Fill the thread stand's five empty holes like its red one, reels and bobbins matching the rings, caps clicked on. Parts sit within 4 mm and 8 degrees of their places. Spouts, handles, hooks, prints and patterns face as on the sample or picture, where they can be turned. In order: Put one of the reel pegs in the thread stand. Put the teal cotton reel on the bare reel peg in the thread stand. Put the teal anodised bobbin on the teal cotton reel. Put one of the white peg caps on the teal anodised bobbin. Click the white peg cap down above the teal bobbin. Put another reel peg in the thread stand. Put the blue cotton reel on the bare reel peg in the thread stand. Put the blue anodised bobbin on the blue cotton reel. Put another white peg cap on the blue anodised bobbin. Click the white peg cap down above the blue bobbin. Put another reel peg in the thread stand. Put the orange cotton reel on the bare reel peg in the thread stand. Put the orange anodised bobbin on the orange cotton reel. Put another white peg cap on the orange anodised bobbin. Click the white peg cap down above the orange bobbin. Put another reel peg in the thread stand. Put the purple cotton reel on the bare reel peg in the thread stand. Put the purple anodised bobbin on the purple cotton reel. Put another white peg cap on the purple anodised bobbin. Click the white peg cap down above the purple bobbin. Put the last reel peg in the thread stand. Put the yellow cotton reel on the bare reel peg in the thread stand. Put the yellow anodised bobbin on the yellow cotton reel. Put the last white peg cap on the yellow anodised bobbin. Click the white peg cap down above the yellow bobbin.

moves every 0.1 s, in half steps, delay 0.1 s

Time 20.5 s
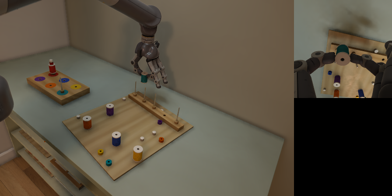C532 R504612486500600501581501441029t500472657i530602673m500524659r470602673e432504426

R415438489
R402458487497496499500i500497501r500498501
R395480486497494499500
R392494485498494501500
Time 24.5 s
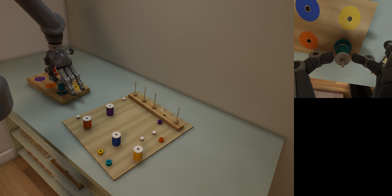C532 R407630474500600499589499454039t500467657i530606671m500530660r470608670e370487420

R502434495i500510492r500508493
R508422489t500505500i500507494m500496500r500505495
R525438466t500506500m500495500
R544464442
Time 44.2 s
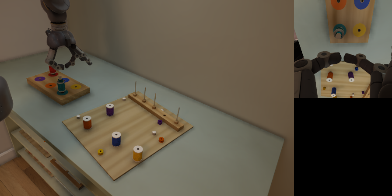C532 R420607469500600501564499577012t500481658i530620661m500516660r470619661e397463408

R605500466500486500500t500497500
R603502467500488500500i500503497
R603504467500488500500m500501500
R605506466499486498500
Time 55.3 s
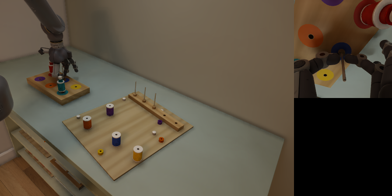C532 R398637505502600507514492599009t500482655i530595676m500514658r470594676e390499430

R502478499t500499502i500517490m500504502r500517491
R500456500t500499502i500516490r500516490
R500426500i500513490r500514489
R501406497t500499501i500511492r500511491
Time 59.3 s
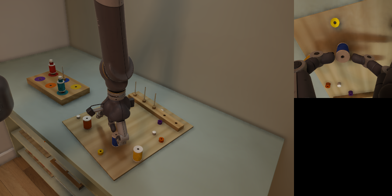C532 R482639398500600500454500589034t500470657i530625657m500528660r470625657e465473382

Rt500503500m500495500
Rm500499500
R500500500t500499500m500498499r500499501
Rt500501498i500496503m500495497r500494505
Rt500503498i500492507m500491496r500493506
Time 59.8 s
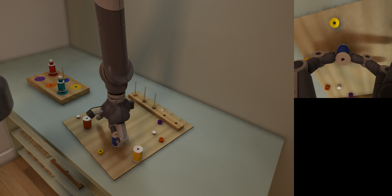C532 R482640398500600500454500589030t500472658i530625657m500526660r470624657e466475383

R500496500m500492497r500492506
R498480501t500505499i500492506m500492498r500492506
R494460506i500492506r500492506
R481440524500498500500t500506498i500492506r500492505
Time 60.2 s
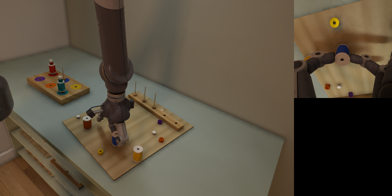C532 R482639398500600500454500589028t500472657i530617664m500523659r470616664e465473383

R464430547501494502500i500492505m500492497r500492505
R447440567498484501500r500492505
R439460576498476501500i500497502r500492505
R435474585500470500500i500495503r500492505e444486539
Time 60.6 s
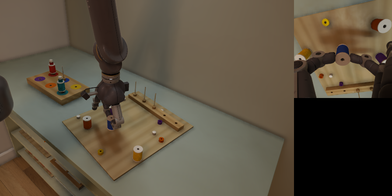C532 R475625407500600500449500586027t500473657i530606671m500524660r470606670e454463382

R433480586500468500500m500491496r500493504e447492540
R432480584500468500500i500498501e453496535
R432480584501468502500i500499500e457498530
R435480585501468502500e461500528
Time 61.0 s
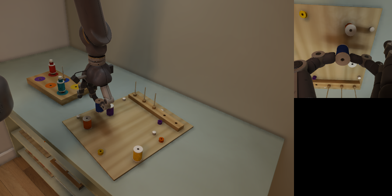C532 R460620426500600500430500571027t500473657i530602673m500524660r470598675e442460391

R433482586500468500500i500497501r500499500e465504528
R432482584500468500500i500496502e467506527
R432480584501468502500
R434480583501466502500i500496502r500498500
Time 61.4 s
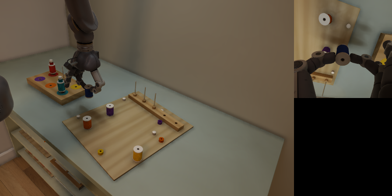C532 R445616445500600500415500552027t500473657i530600674m500524660r470596676e434461397

R434482583500466500500
R435482585500468500500
R433480586500468500500
R432480584501468502500
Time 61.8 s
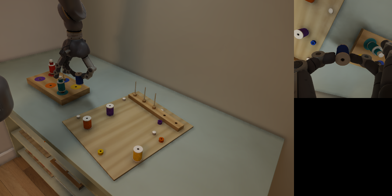C532 R431611464500600499404500529027t500473657i530596676m500524660r470594676e428464404

R432482584503468501500i500498500
R433482586502468499500
R435480585500468500500
R432480584501468502500
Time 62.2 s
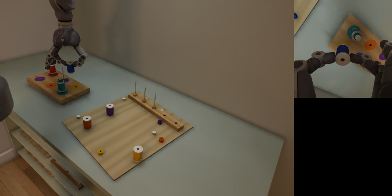C532 R414607485500600499400500501027t500473657i530594676m500524660r470594676e421472413

R435486582503472501500
R441500572502478499500
R454516559502484499500
R473526535
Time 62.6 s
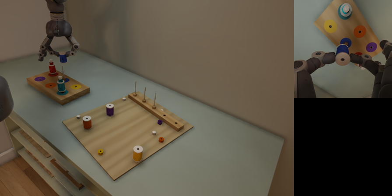C532 R402605500500600499402500483027t500473657i530594676m500523660r470594676e416480420

R491526514
R499516503
hold
R500500500500498500500
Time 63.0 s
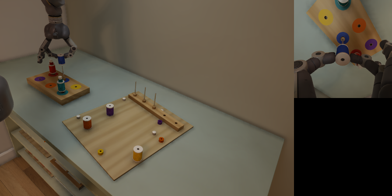C532 R398610505500600500402500479027t500473657i530594676m500523660r470594676e414487424

hold
hold
R502508495
R502516492
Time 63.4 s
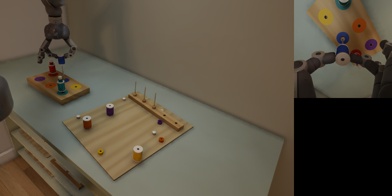C532 R398610505500600500402500478027t500473657i530594676m500523660r470594676e414487424

R502520495
R500522500
R500536500
R500552500
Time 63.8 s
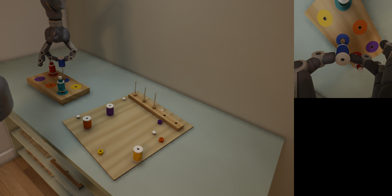C532 R398614504500600500402500479027t500473657i530594676m500523660r470594676e414488425

R500560500
R499560498t500504499m500493498
R500546500t500501499m500498499
R500528500t500499500m500501500
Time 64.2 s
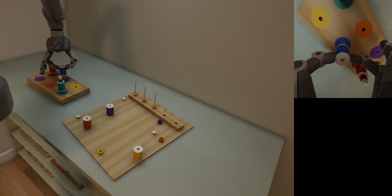C532 R398626504500600499402500479027t500473657i530594676m500524660r470594676e414496428

R500512500t500498500m500502500
Rt500497500m500503500
Rt500495500m500504500
Rt500495500i500514493m500505499r500514493
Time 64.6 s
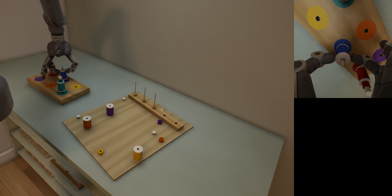C532 R398630504500600500402500479032t500471657i530594676m500526660r470594676e414499429

Rt500497500i500520489r500517491
Rm500502500r500521488
R500498500i500515490r500515490
R500480500t500500501i500511491r500512491
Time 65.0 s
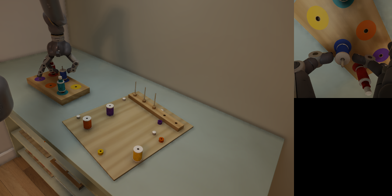C532 R398630504500600500402500479040t500467657i530611667m500531660r470610668e414499429

R502458499i500509493r500509493
R504428495i500506495
R513412491t500505500m500496500
R537424476t500506500m500495500
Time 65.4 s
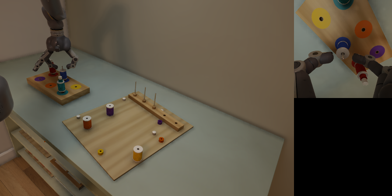C532 R399622504500600500402500478041t500467658i530623658m500531660r470624657e414493427

R561450458m500495500
R582476445t500501499i500500501m500498499
R590496440t500501500i500501500m500498500
R591510437t500499499i500499501m500497499
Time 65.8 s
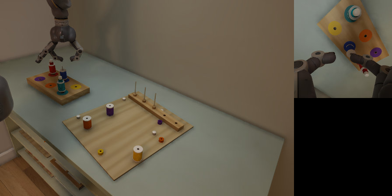C532 R410609496500600500402500478031t500472658i530625657m500526660r470625657e421480418

R589512438t500502499i500497503m500493498r500497503
R589514438t500501500i500500499m500499500r500500499
R590514440i500501499m500502501r500501499e543484470
R589516438r500502498e543488470
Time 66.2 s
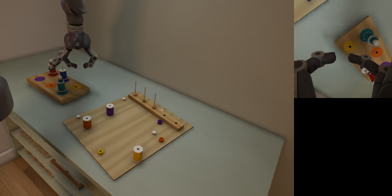C532 R430612482500600500402500478026t500473657i530623659m500522659r470623659e433474411

R589518438e546492468
R589526438i500504496e548502472
R585538443e548512479
R576554448e546526489
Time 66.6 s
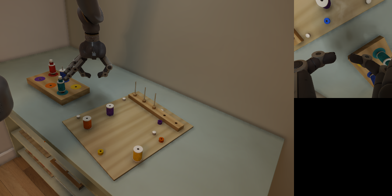C532 R450616468500600500402500478029t500473658i530622659m500525660r470624657e443473404

R567568455500502500500
R547576465i500504496
R528574480
R513558491
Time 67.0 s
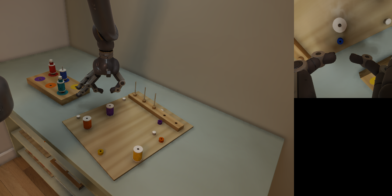C532 R465633458499600500402499479029t500473658i530622660m500525660r470624657e454483404

R505536497
R500516500
hold
hold
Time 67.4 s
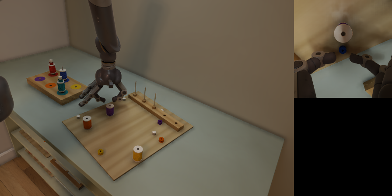C532 R466640457500600500402499479029t500473658i530622660m500525660r470624657e455487406

hold
hold
R500520500
R500540500t500504500i500503497m500496500
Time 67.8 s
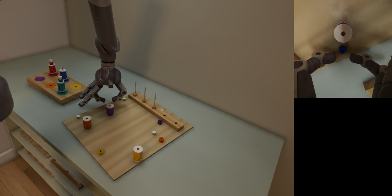C532 R466640457500600500402500479029t500473658i530622660m500525660r470624657e455487406

R500546500t500505500m500495500
R500534500m500495500
R499518498t500504500m500495500
R500504500m500495500
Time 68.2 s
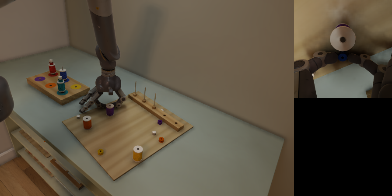C532 R466648457500600500402500479019t500477658i530621660m500520660r470624657e456494409

Rt500503500m500495500
Rt500499499i500503497m500498499
Rt500502498i500501499m500495497r500495504
Rt500504497i500497503m500492495r500493506
R500498500i500493505m500492496r500492506
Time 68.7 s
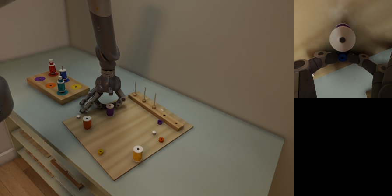C532 R466649457500600500402500479016t500478657i530620661m500517659r470622659e456494409

R500482500t500506498i500491507m500492497r500492506
R498460501r500492506
R490430507i500492505m500492497r500492505
R478410514i500494504m500491496r500492505
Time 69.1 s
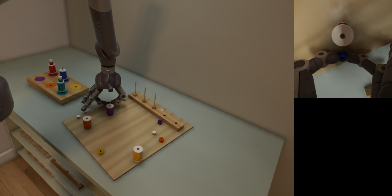C532 R466642457500600500402500479015t500479657i530612667m500517659r470613666e456490407

R464406526i500495503r500492505
R448412535i500493504r500492505
R435426544i500495503r500492505
R427438550i500495503r500492504
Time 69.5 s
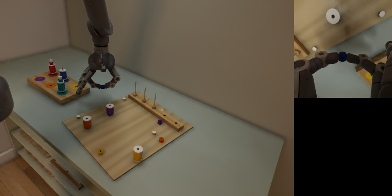C532 R457623464500600500402500479015t500479657i530604672m500517659r470603672e449477403

R423450555
R419458557500498500500
R415466557r500497501
R414472560
